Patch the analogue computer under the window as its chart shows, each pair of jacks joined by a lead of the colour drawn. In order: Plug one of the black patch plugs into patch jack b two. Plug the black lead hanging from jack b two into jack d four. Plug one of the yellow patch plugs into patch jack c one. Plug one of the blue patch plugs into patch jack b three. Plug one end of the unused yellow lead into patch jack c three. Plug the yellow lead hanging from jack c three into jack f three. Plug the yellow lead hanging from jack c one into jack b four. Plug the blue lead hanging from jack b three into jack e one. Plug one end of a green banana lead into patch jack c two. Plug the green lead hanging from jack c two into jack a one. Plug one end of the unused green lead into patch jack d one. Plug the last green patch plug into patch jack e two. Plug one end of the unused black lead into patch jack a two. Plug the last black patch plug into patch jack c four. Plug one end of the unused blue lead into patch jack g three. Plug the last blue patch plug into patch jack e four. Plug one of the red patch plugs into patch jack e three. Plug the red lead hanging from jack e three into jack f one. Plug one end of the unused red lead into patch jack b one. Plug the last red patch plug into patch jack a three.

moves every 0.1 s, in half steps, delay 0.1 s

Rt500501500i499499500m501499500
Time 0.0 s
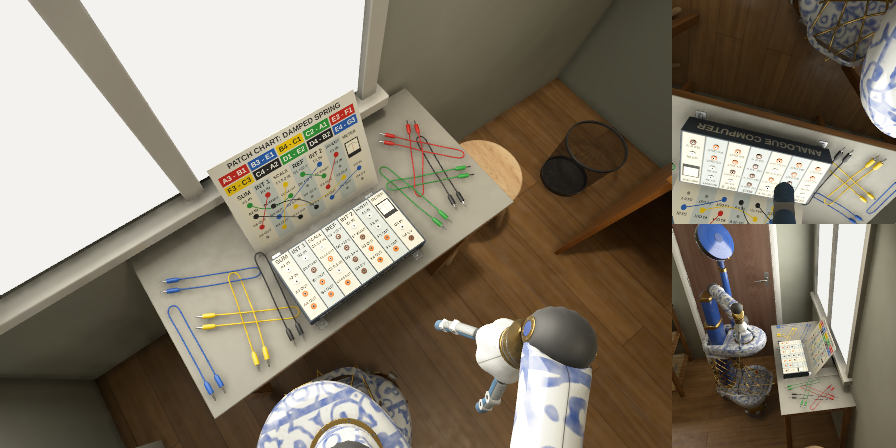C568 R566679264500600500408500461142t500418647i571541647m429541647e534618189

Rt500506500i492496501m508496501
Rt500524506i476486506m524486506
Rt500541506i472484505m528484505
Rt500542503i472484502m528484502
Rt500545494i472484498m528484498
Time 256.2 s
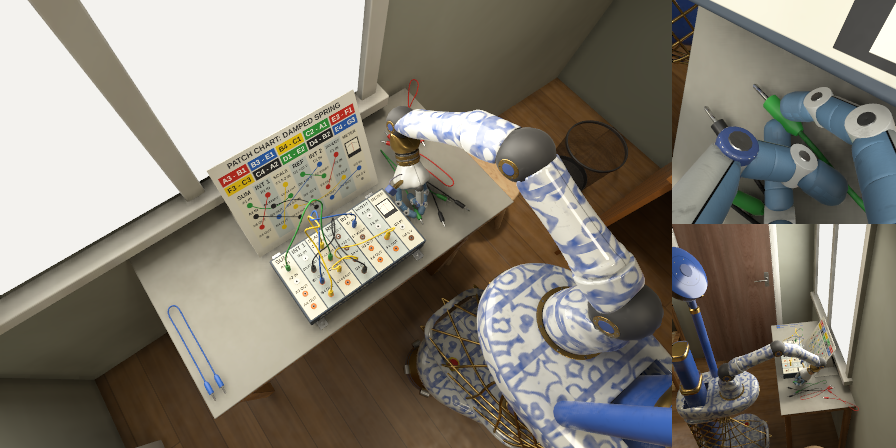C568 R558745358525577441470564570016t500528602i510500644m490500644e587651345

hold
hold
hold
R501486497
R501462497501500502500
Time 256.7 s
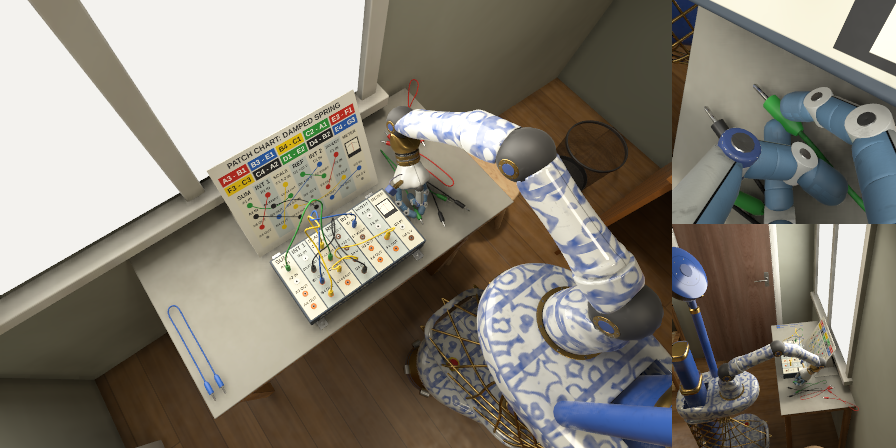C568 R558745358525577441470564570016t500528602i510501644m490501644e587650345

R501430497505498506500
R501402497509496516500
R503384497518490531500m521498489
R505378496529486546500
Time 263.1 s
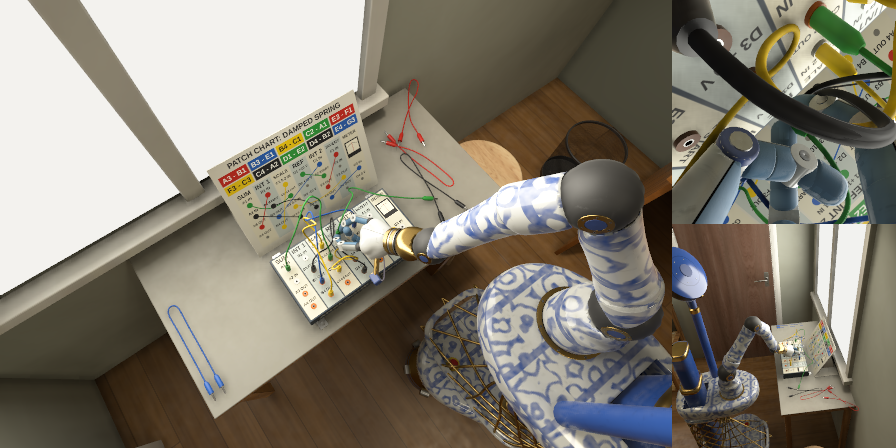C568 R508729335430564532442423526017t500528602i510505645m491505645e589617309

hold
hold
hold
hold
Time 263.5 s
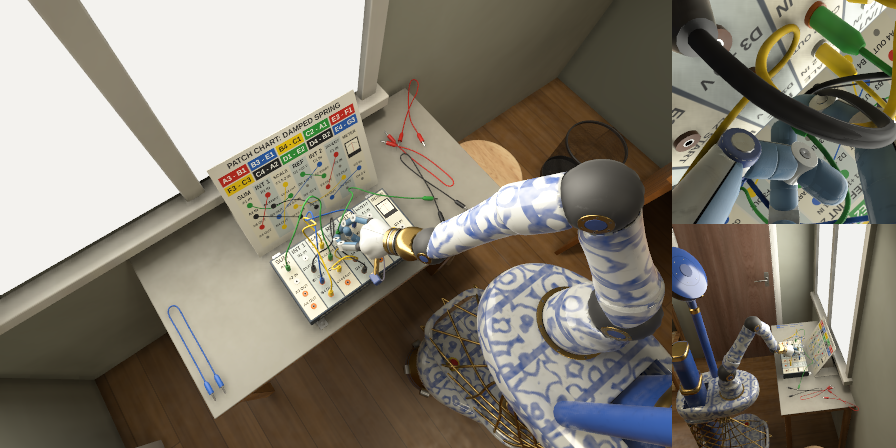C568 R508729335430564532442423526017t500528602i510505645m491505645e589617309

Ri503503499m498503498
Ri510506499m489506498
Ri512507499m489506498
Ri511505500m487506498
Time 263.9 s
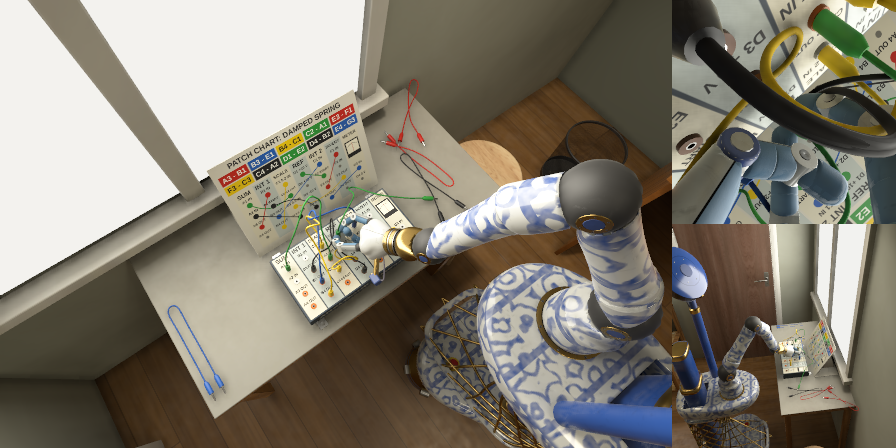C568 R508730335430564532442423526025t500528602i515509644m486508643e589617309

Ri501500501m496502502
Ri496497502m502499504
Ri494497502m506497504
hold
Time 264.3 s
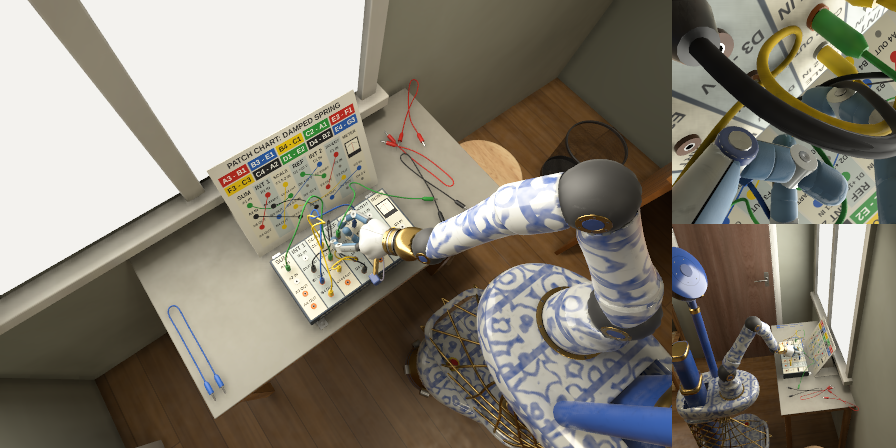C568 R507729335430564532442423526032t500528602i519510646m480512645e589617309

hold
hold
hold
R498492501
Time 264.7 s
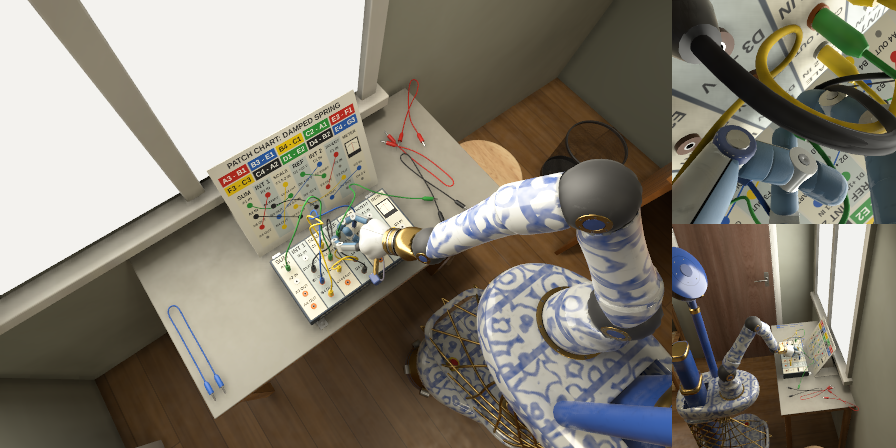C568 R507729335430564532442423526026t500528602i516509646m485509646e589617309

R496484502
R496480500
R496482500
R498488501
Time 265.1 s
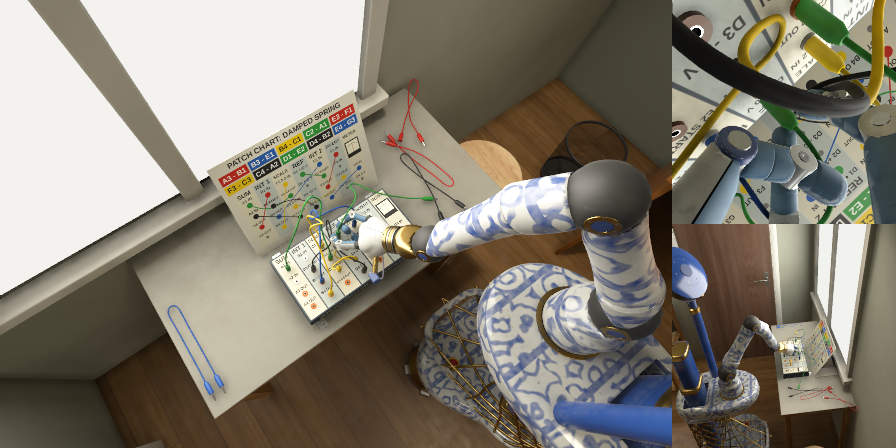C568 R507726336430564532442423526026t500528602i515509646m485509646e590616308

hold
hold
hold
Ri483490492m518489491
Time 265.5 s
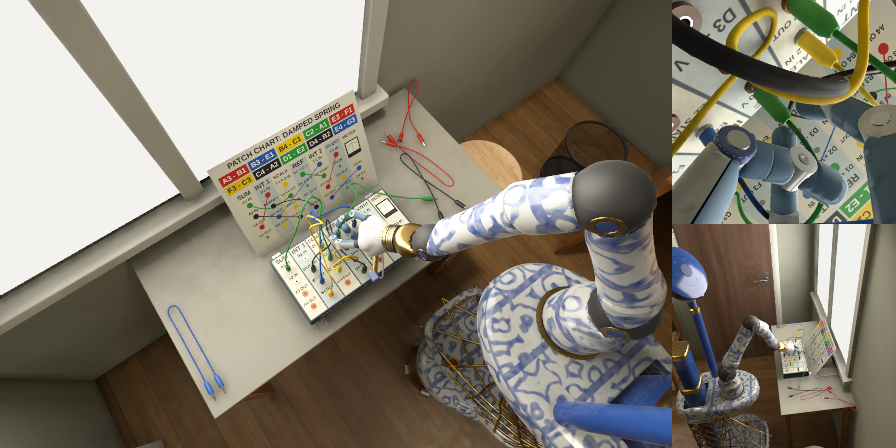C568 R507725336430564532442423526026t500528602i515509646m485509646e591615307

Ri481489490
Rm516491491
Ri479490486m521490485
Ri478491485
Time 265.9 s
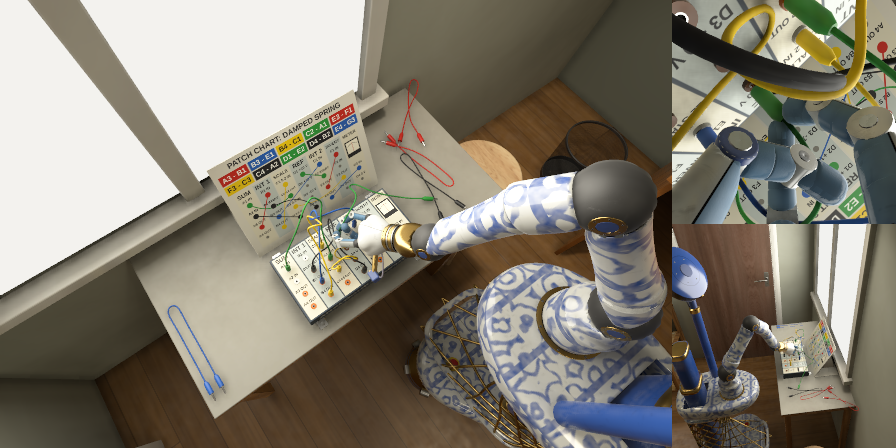C568 R506725336430564532442423526014t500528602i508503644m492503644e591615307

hold
hold
hold
Ri479493486m521492486
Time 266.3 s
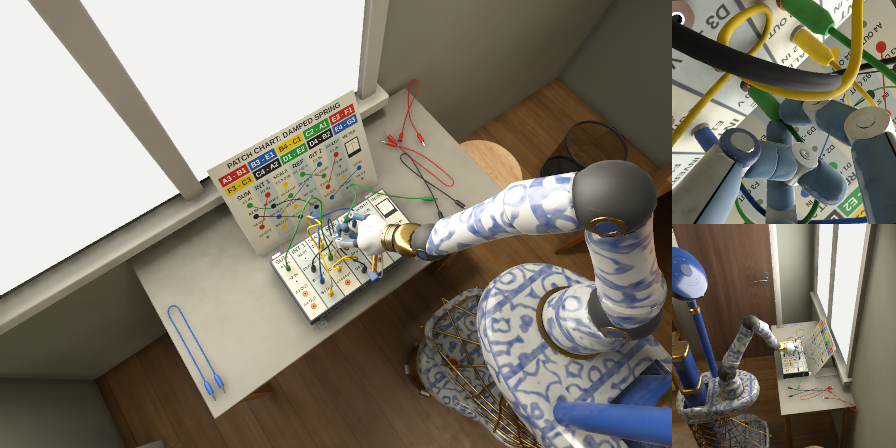C568 R506725336430564532442423526013t500528602i508501643m492502643e591615307

hold
hold
R504512498
R504518498
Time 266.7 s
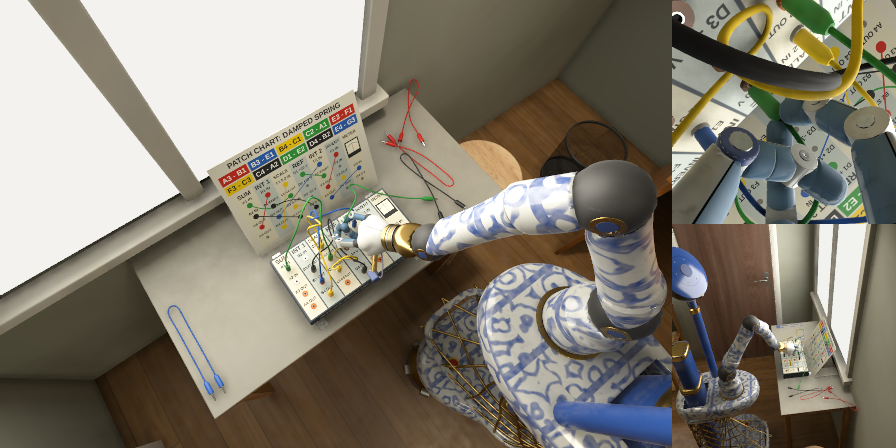C568 R506725336430563532442423526013t500528602i508502643m492502643e591615307

R503524497
R503528497
R504532498
R502532499
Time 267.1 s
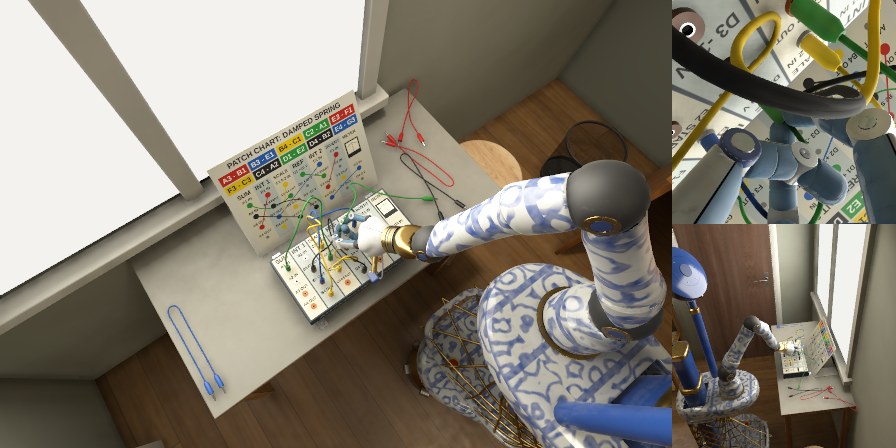C568 R506727336430563533443422526014t500528602i507504644m491504644e590616308

hold
hold
R501524497
hold
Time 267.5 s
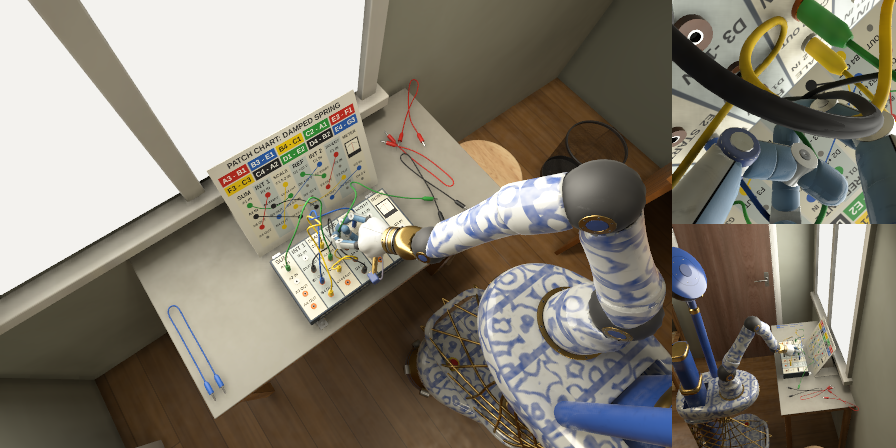C568 R506727336429563533443422526017t500528602i507507644m491507644e589617309

hold
hold
Ri483489488m518488488
Ri511506498m490506499
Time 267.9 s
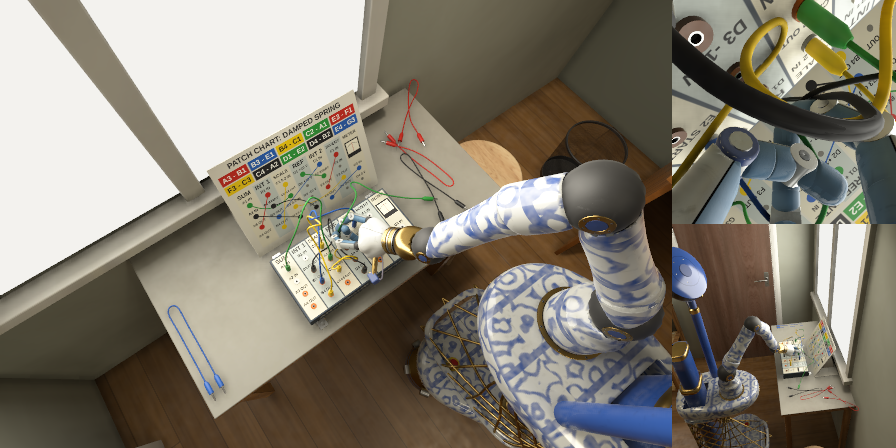C568 R506728336429563533443422526017t500528602i507507644m491507644e589617309

Rm489506498
Ri512504498m488505498
Ri509504500m491502499
Ri501499503m500498502
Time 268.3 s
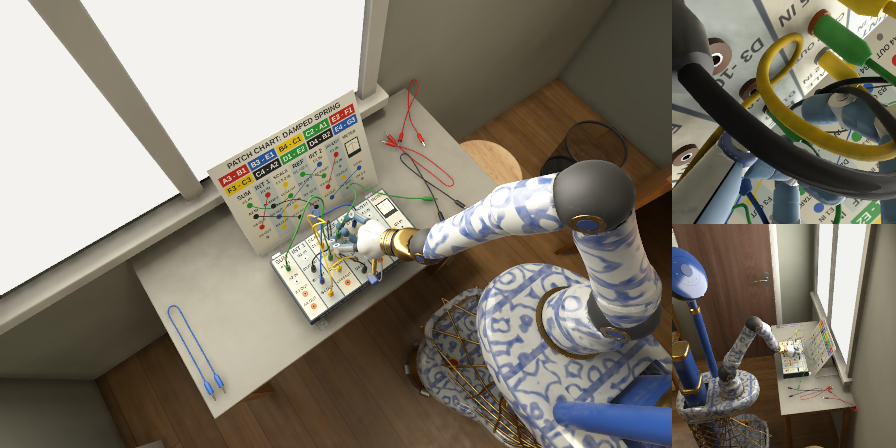C568 R506731335430564532442423526032t500528602i518513641m481513642e588618309

Ri497496504m504496504
Ri495495504m506496504
hold
hold
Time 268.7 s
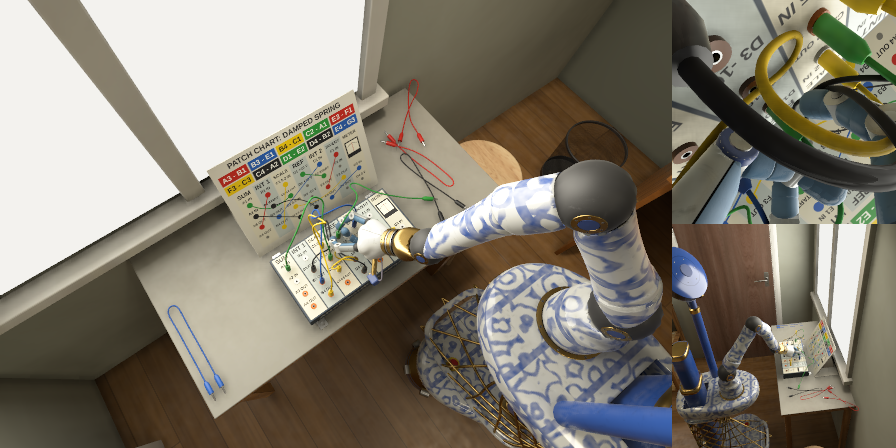C568 R506730336430564532442423526028t500528602i516509646m484510646e588618309

Rm501498500
hold
hold
R513488494
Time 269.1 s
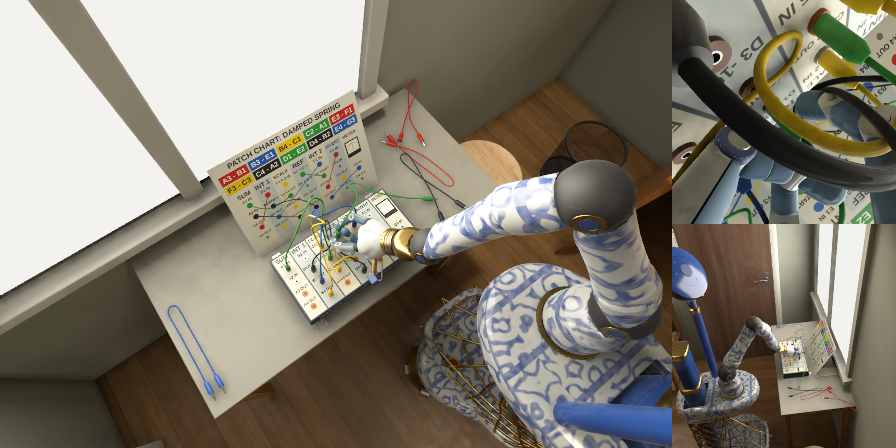C568 R506730335430564532442423526026t500528602i515509646m485509646e588618309

R527472488497500499500
R536446484495500494500
R539428485493500485500
R529430491493500479500
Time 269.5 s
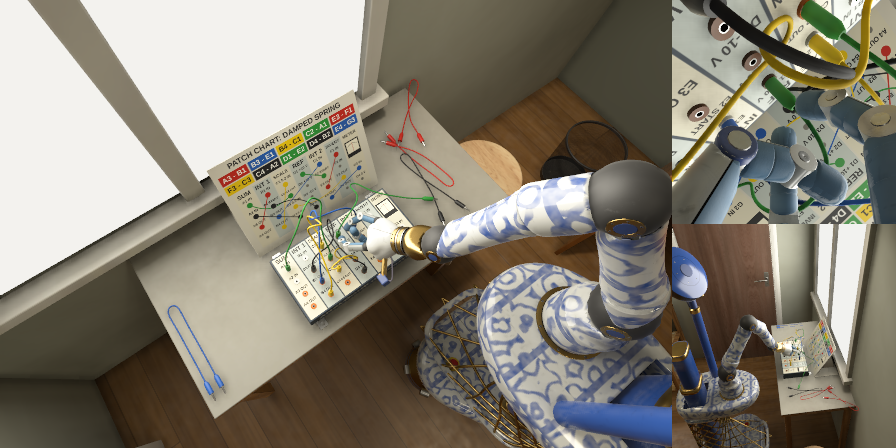C568 R513722333433567531439426528026t500528602i515509646m485509646e595612306

R513444499492498473500
R504448500491496471500
R502444499491494471500
R518432510495486454500e498498452
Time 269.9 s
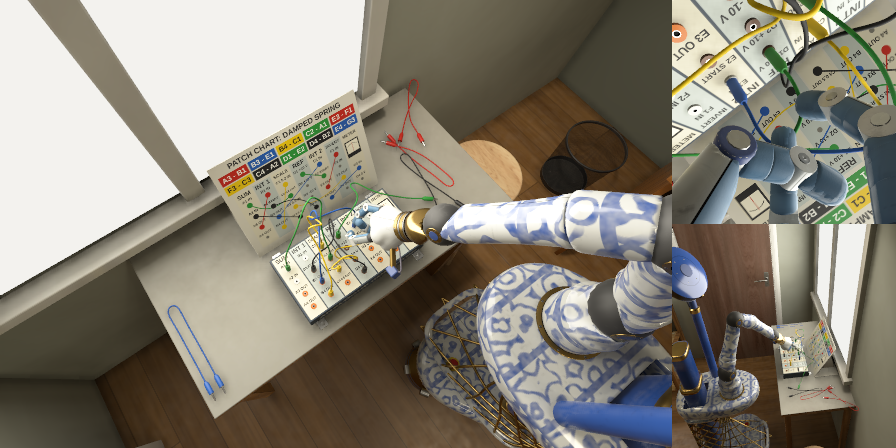C568 R516710332446581525425441530026t500528602i515509646m485509646e604605291

R539420524498474428500e482506480
R561418538501468414500
R571426541498464413500
R579436544492460414500
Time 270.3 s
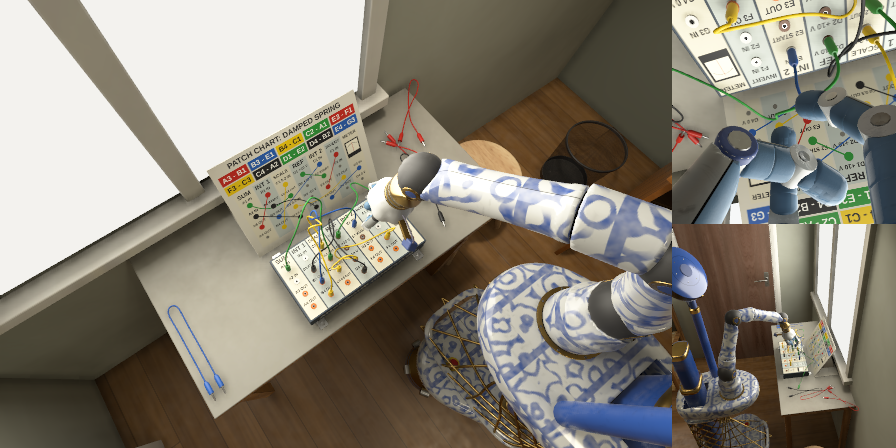C568 R527694337490598517402487512026t500528602i515509646m485509646e601606285

R582452542486460414500
R568498535480462417500
R545554526476464418500
R522586514477470429500
